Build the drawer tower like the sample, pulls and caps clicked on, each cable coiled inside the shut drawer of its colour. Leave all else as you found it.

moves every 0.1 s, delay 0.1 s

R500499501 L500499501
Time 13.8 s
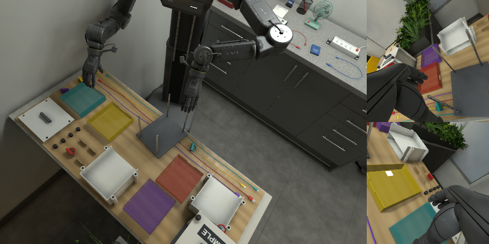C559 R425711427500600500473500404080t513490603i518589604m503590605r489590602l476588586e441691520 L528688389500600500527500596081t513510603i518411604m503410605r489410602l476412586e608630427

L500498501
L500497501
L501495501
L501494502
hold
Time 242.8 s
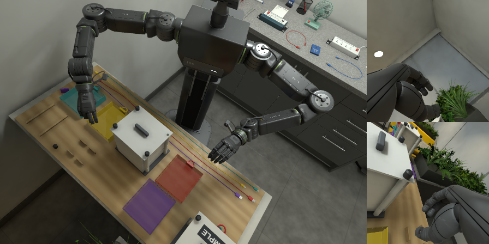C559 R433702367504599487515487402028t512519605i520560605m506560605r492534555l482532550e425661470 L550682324436550442538586534026t513480604i517441605m503442605r490441602l477439592e657662378

R437540482505532501500e501512470
R437540482505532501500e502512462
R436540482505532500500
R439537483504531500500
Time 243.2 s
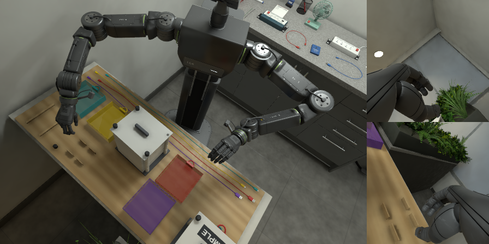C559 R410716361500600493477494403028t512519605i520560605m506560605r492534555l482532550e425666460 L550682324436550442538586534026t513480604i517441605m503442605r490441602l477439592e657662378

R445535485504528500500
R456528488503523500500
R468521492502517500500
R481512495501511501500
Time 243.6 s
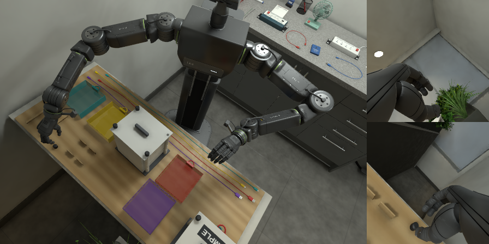C559 R390729355501600499446499416028t512519605i520560605m506560605r492534555l482532550e429671444 L550682324436550442538586534026t513480604i517441605m503442605r490441602l477439592e657662378

R491506498
hold
hold
hold
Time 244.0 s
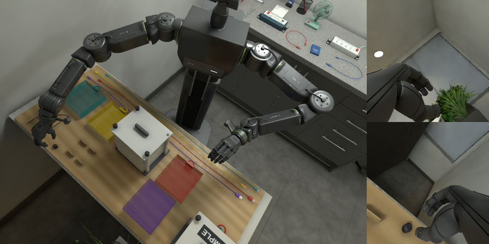C559 R385732353500600500438500422028t512519605i520560605m506560605r492534555l482532550e431673438 L550682324436550442538586534026t513480604i517441605m503442605r490441602l477439592e657662378

R502503501
R502508501
R502515501
R502521502
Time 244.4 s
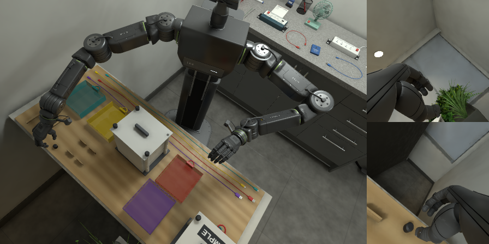C559 R385734353500600500438500422028t512519605i520560605m506560605r492534555l482532550e431674438 L550682324436550442538586534026t513480604i517441605m503442605r490441602l477439592e657662378

R502525502
R502525502
R502520502
R501514502500500500500
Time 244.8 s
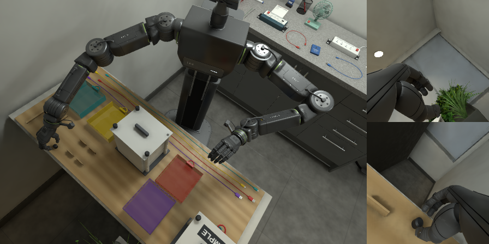C559 R385743353500600500438500422028t512519605i520560605m506560605r492534555l482532550e433677436 L550682324436550443538586534026t513480604i517441605m503442605r490441602l477439592e657662378

R502508501
hold
hold
hold
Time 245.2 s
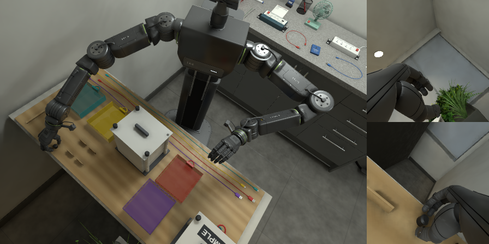C559 R386746353500600500438500422028t512519605i520560605m506560605r492534555l482532550e434679435 L550682324436550443538586534026t513480604i517441605m503442605r490441602l477439592e657662378

hold
hold
hold
R501498501
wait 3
Rt500507500i500495500m500495500
hold
Rt500507500i500495500m500495500
Rt500506500i500494500m500495500
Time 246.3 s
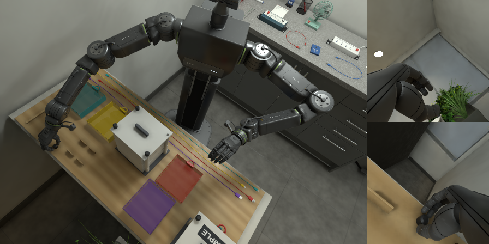C559 R385746353500600500438500422018t512525605i520556605m506556605r492534555l482532550e434679435 L550682324436550443538586534026t513480604i517441605m503442605r490441602l477439592e657662378

Rt500506500i500495500m500495500
Rt500502500m500495500
Rt501505498m500499499
Rt501510496i499496498m500498498r500500499l500501498
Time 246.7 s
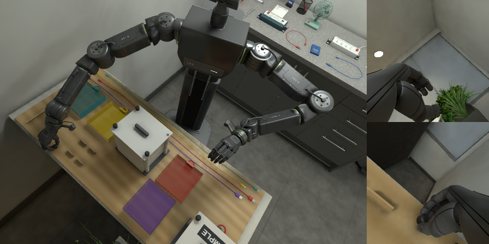C559 R386746353500600500438500422012t512527605i520552606m506552606r492534555l482532550e434679435 L550682324436550442538586534026t513480604i517441605m503442605r490441602l477439592e657662378

Rt502515495i499494498m499496498r500500497l501500498
Rm499495498l501500498
Rt502512496i499493498l501500498
Rr500500498
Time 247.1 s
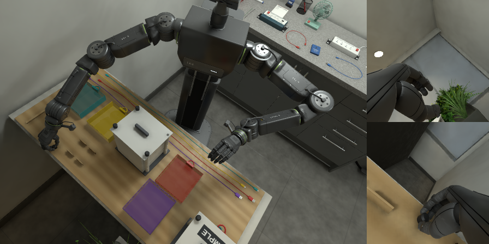C559 R385746353500600500438500422010t512530604i521553606m505552605r492534553l483533548e434679435 L550682324436550443538586534026t513480604i517441605m503442605r490441602l477439592e657662378

Ri498492497r500500498l500500498
hold
Rr500500498l500500498
hold
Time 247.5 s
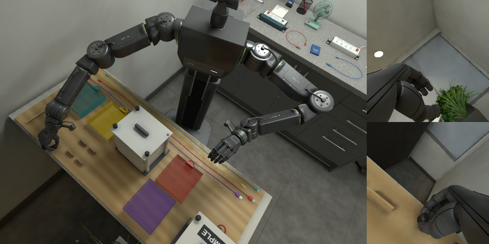C559 R386746353500600500438500422010t512529604i520553605m505552605r492534550l482533545e434679435 L550682324436550443538586534026t513480604i517441605m503442605r490441602l477439592e657662378

R501497501
R501493501t501511496r500501498l500501498
R504486501500499500500
R509477501
R520468501500497500500
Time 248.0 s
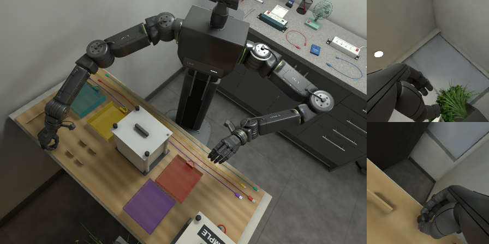C559 R386743353500600500438500421010t512529604i520552605m505552605r492535548l482534543e433677437 L550682324436550443538586534026t513480604i517441605m503442605r490441602l477439592e657662378

R531460501500495500500
R542455501500492500500i499493498r500501499l500501499e488478524
R552453500500490500500e490478522
R558452500500489499500
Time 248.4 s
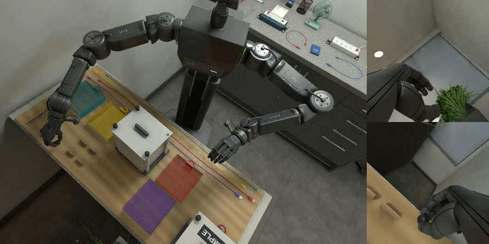C559 R395731353499600500442500418010t512529604i520552605m505552605r492535548l482534543e429672444 L550682324436550443538586534026t513480604i517441605m503442605r490441602l477439592e657662378

R561452500500489499500
R561451500501489499500
R561451499501489499500
R561452500500489499500
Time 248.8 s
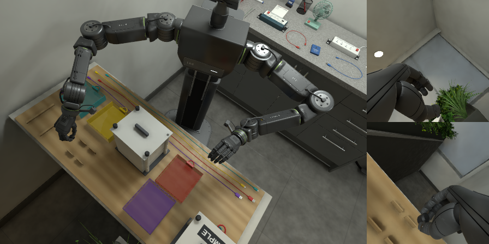C559 R415715353499600500454499411010t512529604i520553605m505552605r492536547l482535542e427666450 L550682324436550443538586534026t513480604i517441605m503442605r490441602l477439592e657662378

R562452500500489499500
R563455499500489499500e502488487
R565461499501488499500e503487482
R568470499501487500500
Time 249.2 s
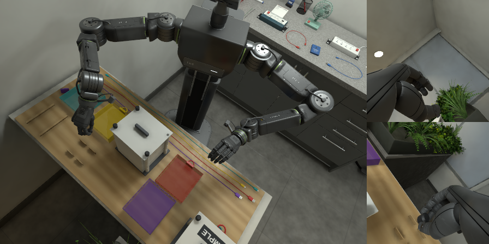C559 R439697353500600500467499406010t512529604i520553605m505552605r492536547l482535542e427661447 L550682324436550442538586534026t513480604i517441605m503442605r490441602l477439592e657662378

R571480499500487500500e506489475
R574488499500486499500e508484473 Le499500499
R576495500500486499500e510477471
R577498500501486499500e514479465
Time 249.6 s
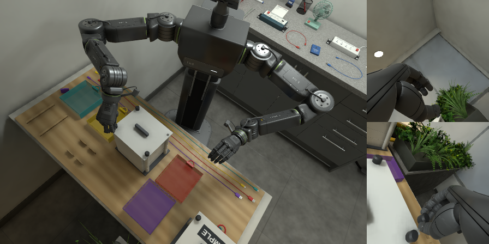C559 R464690352499600500482499402010t512529604i520553605m505552605r492536547l482535542e429655439 L550682324436550442538586534026t513480604i517441605m503442605r490441602l477439592e657662378

R577499500501486499500e518480461
R576500499500486499500e521481460
R574501500500486500500e525485458
R566502500500488500500e524486463
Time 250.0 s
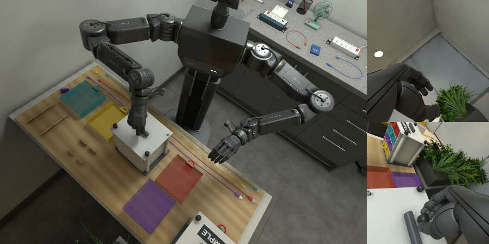C559 R491690352500600500499500400010t512529604i520553605m505552605r492536547l482535542e436649425 L550682324436550442538586534026t513480604i517441605m503442605r490441602l477439592e657662378

R554503501500490499500e523487469
R537504501500493499500e517490479
R521503501
R509502501
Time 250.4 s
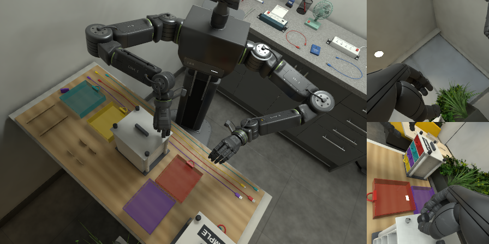C559 R508691352499600500510500400010t512529604i520553605m505552605r492536547l482535542e442645418 L551682324436550442537586534026t513480604i517441605m503442605r490441602l477439592e657662378

R503501501t500511497i499492498r499501500
hold
hold
R500499502500499500500
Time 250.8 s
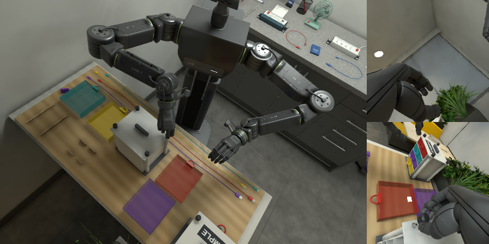C559 R511692352500600500511500401010t511529604i520552605m505552605r491536547l482535542e443645416 L550682324436550443538586534026t513480604i517441605m503442605r490441602l477439592e657662378

hold
hold
Rt503512497
hold
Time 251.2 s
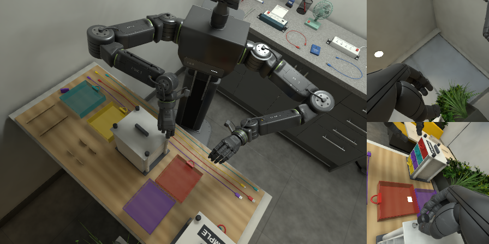C559 R511692352500600501512501401010t510529604i520552605m505552605r491536547l482535542e443645416 L550682324436550443537586534026t513480604i517441605m503442605r490441602l477439592e657662378

hold
R498500501
hold
hold
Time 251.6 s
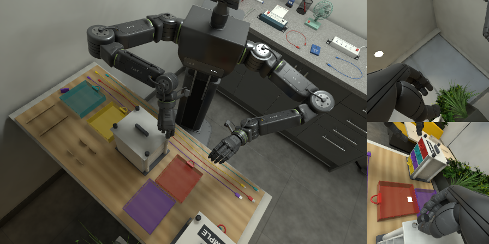C559 R511692352500600501512501401010t511529605i520552606m505552605r491536547l482535542e443645416 L550682324436550443537586534026t513480604i517441605m503442605r490441602l477439592e657662378

hold
R500501502
R500503503
R500505504
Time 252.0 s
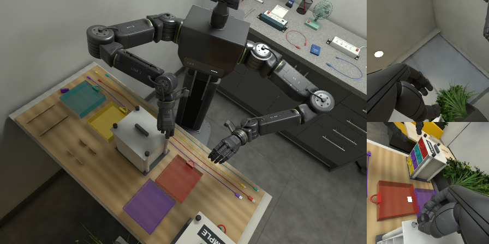C559 R510692352500600501512501401010t511529605i520552606m505552605r491536547l482535542e443645416 L550682324436550443537586534026t513480604i517441605m503442605r490441602l477439592e657662378

R500507505
R500508505
R500509504
R500508502
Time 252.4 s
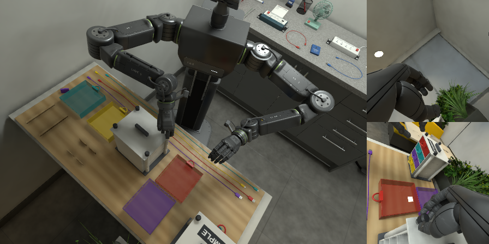C559 R510695353500600501512501401010t511529605i520552606m505552605r491536547l482535542e443647416 L550682324435550443537586534026t513480604i517441605m503442605r490441602l477439592e657662378

R500506501
R500504501
hold
R500501502
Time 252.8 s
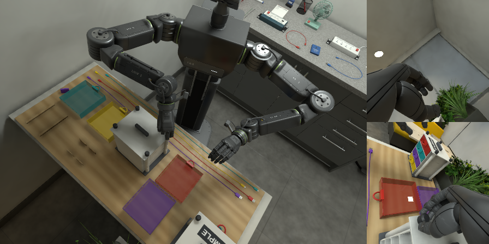C559 R510697353500600500512500401010t511529605i520552605m505552605r491536547l482535542e443648416 L550682324435550443537586534026t513480604i517441605m503442605r490441602l477439592e657662378

hold
Rt503512496i498492497
hold
hold
Rt502506498i500496499m500498499
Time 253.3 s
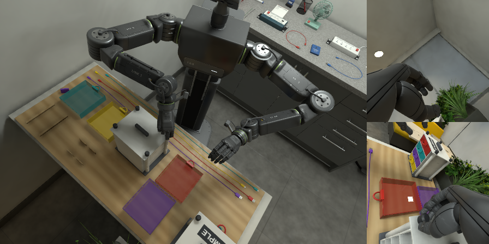C559 R510697353500600500512500401010t511529605i520552605m505552605r491536547l482535542e443648416 L550682324436550443537586534026t513480604i517441605m503442605r490441602l477439592e657662378

Rt499500500i501500500m500500501
Rt500499500i500501500m500501500
Rt500499500i500502500m500502500
Rt500498500i500502500m500503500
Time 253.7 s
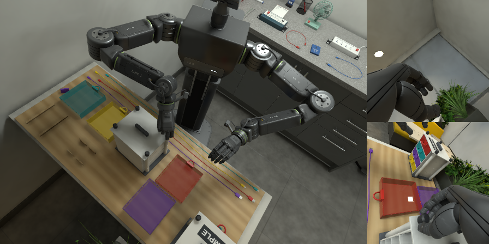C559 R510697353500600501512501401013t511527605i520553605m505553605r491536547l482535542e443648416 L550682324435550443537586534026t513480604i517441605m503442605r490441602l477439592e657662378

Rt500497500i500503500m500503500
Rt500496500i500503500m500503500
Rt501496500i500501500m500501500r500498502l501498502
Rr500499503l500498504
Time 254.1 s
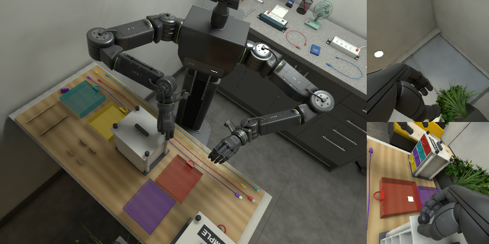C559 R510697353500600501512501401018t511524605i520556605m505556605r491536547l482535542e443648416 L550682324436550443537586534026t513480604i517441605m503442605r490441602l477439592e657662378

Rt501499500r500498506l500499503
Rr500499504l500500505
Rr500500502
Rr500500502
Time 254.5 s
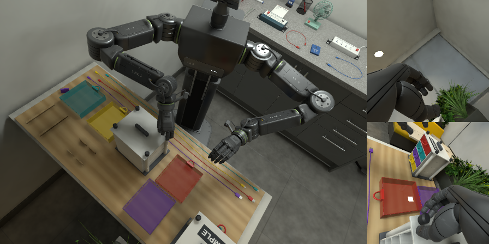C559 R510697353500600501512501401021t512522605i520556605m505556605r491534552l482533546e443648416 L550682324436550443537586534026t513480604i517441605m503442605r490441602l477439592e657662378

hold
Rm501500500r500500502l501500501
hold
R499497501t500497500i500504500m500504500r500500501
R499493501
R500488501i500503500m500503500
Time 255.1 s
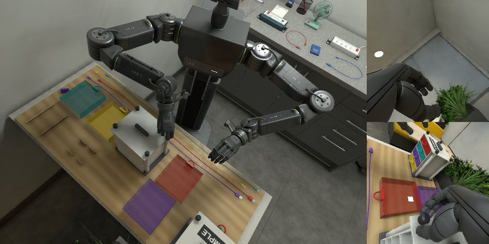C559 R510697353500600501512501401024t512521605i520558605m505558605r491534555l482533550e442648416 L550682324435550443537586534026t513480604i517441605m503442605r490441602l477439592e657662378

R500482502
R500480502
R500482501
R500487501
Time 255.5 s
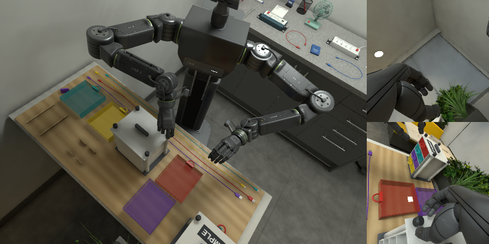C559 R510692354500600501512501401027t512519605i520560605m505560605r491534555l482533550e443646417 L550682324435550443537586534026t513480604i517441605m503442605r490441602l477439592e657662378

hold
hold
hold
hold
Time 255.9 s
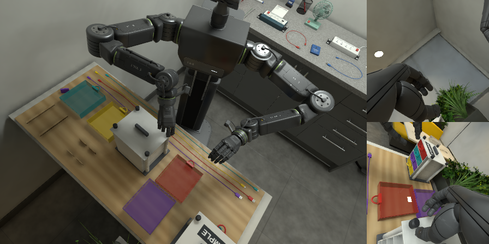C559 R510689353500600501512501401027t512519605i520560605m505560605r491534555l482533550e443644417 L550682324436550443537586534026t513480604i517441605m503442605r490441602l477439592e657662378

Rt504501500i500503500m500501500
Rt525513498i501519500m500511503r500499506l500500501
Rt541530487i502539493m500533502r499506527l499500514
Rt539545473i502547484m499549494r496539545l494517533
Rt517551463i501540478m498551482r494577528l485552531
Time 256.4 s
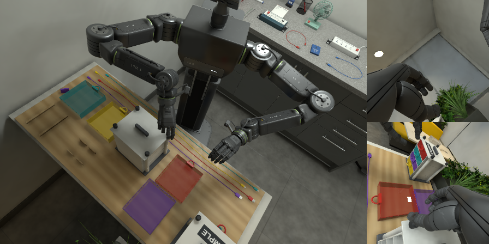C559 R510689353500600501512501401035t545537600i522588603m506582609r491534573l482532558e443644417 L550682324435550443537586534026t513480604i517441605m503442605r490441602l477439592e657662378

Rt495543467i500522484r495577502l484565510
Rt490525480i500510491l489549492
Rt494508494i499500500m500503497l497520490
Rt498494506i494481515m499483511r500496503l500504497
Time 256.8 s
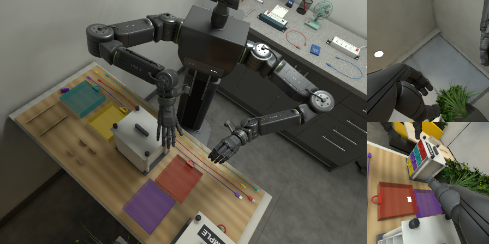C559 R510689353500600501512501401022t551586562i522619584m504623591r485615588l466597578e443644417 L550682324436550443537586534026t513480604i517441605m503442605r490441602l477439592e657662378

Rt494482512i491454524m499443512r502464514l502486507
Rt485470511i494434518m501420485r505428498l509451506
Rt475463502i498442506m502435462r506429467l513437482
Rt476469495m503470461r504456459l511453467
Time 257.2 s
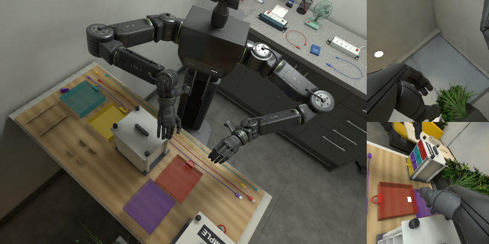C559 R510689353500600501512501401000t536559574i514556608m504543583r490546587l474550582e443644417 L550682324435550443537586534026t513480604i517441605m503442605r490441602l477439592e657662378

Rl507482469
Rt491490496i500495498m500499493
Rt496498497i500497499r500499495l501501495
R499499501499498500500t498498498r500500496
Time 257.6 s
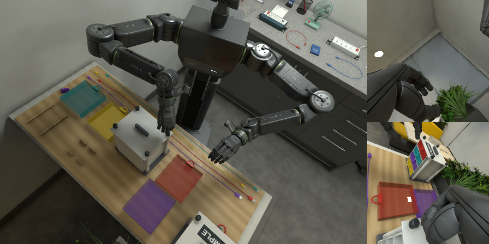C559 R510689353500600501512501401000t519538568i514541605m505536563r492533559l481532551e443644417 L550682324436550443537586534026t513480604i517441605m503442605r490441602l477439592e657662378

R499498500499494500500i500498500r500501496e498498503
R499497500500489500500t499499500i500499500
R499496499500485500500
R499497499500484500500
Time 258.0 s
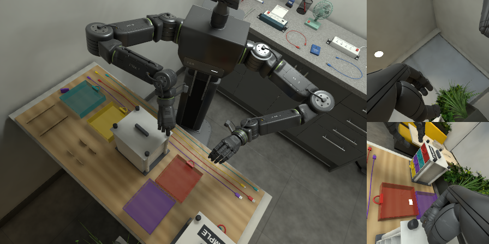C559 R510688353500600500523500403000t518537568i514540605m505536562r492534555l481533551e442644418 L550682324435550443537586534026t513480604i517441605m503442605r490441602l477439592e657662378

R499497499500486499500
R499497500499490499500
hold
R499499501500498500500
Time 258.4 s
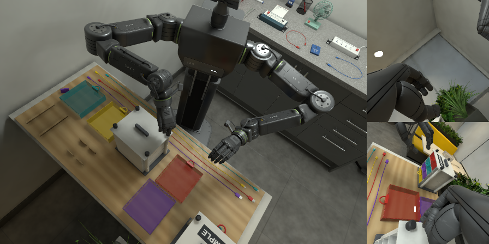C559 R510687352500600499536499407000t518537568i514540605m505536562r492534555l481533551e440645420 L550682324436550443538586534026t513480604i517441605m503442605r490441602l477439592e657662378

R500500501500499500500
R500500501
hold
R500502502
R500506502
